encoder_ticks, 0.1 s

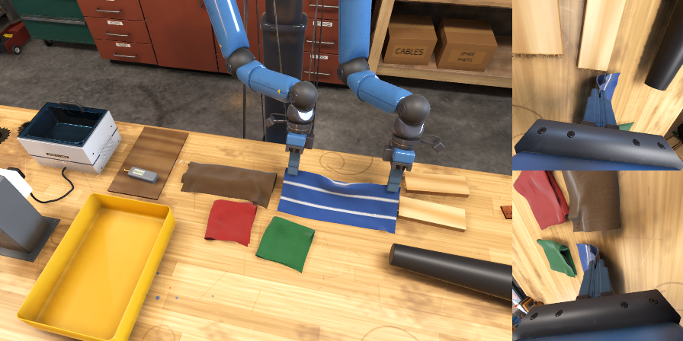R joints -44 19 90 -20 -92 -44, 509 99 961, 44 -5 -90, -89 8 -44, 2. L joints 25 9 105 12 -92 -118, 535 380 962, 42 -3 -91, 90 -8 42, 2. Torso joints 760. Camera 1181 131 1799, -61 -13 -78, -16 99 -4
1542,2262,3076,1823,1004,1550,2,2338,2151,3238,2188,1006,707,2,760

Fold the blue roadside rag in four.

1525,2236,3087,1811,1023,1573,0,2357,2116,3254,2205,1035,687,0,760
